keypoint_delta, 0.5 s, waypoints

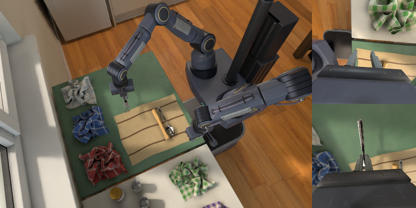R -190 992 582, 0 100 0, 98 0 20, 6. L 159 987 356, 0 100 0, -91 0 -41, 40. Base. Camera 1867, -3 88 48, 100 3 0

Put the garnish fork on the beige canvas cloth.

R668499406506500498493500503 L500500500500500500500500500
